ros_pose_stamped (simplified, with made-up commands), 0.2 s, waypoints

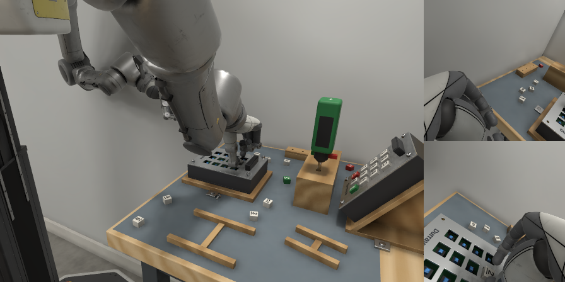R 527 -144 942, 11 14 -98, 65 74 18, 8, tips 17 34 122, 18 69 124, 7 47 78, -11 43 70. L 395 81 980, 21 -69 -69, -92 -38 9, 3, tips 17 -36 122, 18 -65 124, 7 -47 81, -11 -44 71. Base. Camera 361 -742 1230, 15 92 -36, 99 -16 1
right_pose: {position: {x: 0.5268, y: -0.1436, z: 0.9419}, orientation: {x: 0.352, y: 0.932, z: 0.084, w: 0.026}}
right_gripper: {position: 0.0081}
right_thumb: {thumb_x: 0.0169, thumb_y: 0.0336, thumb_z: 0.1222}
right_index: {index_x: 0.0180, index_y: 0.0688, index_z: 0.1238}
right_middle: {middle_x: 0.0065, middle_y: 0.0470, middle_z: 0.0779}
right_ring: {ring_x: -0.0107, ring_y: 0.0434, ring_z: 0.0696}
left_pose: {position: {x: 0.3951, y: 0.0809, z: 0.9803}, orientation: {x: 0.773, y: -0.497, z: 0.302, w: 0.254}}
left_gripper: {position: 0.0033}
left_thumb: {thumb_x: 0.0174, thumb_y: -0.0365, thumb_z: 0.1220}
left_index: {index_x: 0.0185, index_y: -0.0647, index_z: 0.1237}
left_middle: {middle_x: 0.0069, middle_y: -0.0473, middle_z: 0.0805}
left_ring: {ring_x: -0.0107, ring_y: -0.0435, ring_z: 0.0713}
base: {forward: 0.0000, left: 0.0000, turn_left: 0.000}

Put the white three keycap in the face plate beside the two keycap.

right_pose: {position: {x: 0.5269, y: -0.1462, z: 0.9505}, orientation: {x: 0.364, y: 0.927, z: 0.086, w: 0.024}}
right_gripper: {position: 0.0085}
right_thumb: {thumb_x: 0.0165, thumb_y: 0.0334, thumb_z: 0.1221}
right_index: {index_x: 0.0179, index_y: 0.0684, index_z: 0.1237}
right_middle: {middle_x: 0.0067, middle_y: 0.0468, middle_z: 0.0794}
right_ring: {ring_x: -0.0107, ring_y: 0.0435, ring_z: 0.0709}
left_pose: {position: {x: 0.3952, y: 0.0810, z: 0.9802}, orientation: {x: 0.773, y: -0.497, z: 0.303, w: 0.255}}
left_gripper: {position: 0.0036}
left_thumb: {thumb_x: 0.0171, thumb_y: -0.0360, thumb_z: 0.1218}
left_index: {index_x: 0.0185, index_y: -0.0646, index_z: 0.1234}
left_middle: {middle_x: 0.0068, middle_y: -0.0472, middle_z: 0.0806}
left_ring: {ring_x: -0.0104, ring_y: -0.0435, ring_z: 0.0719}
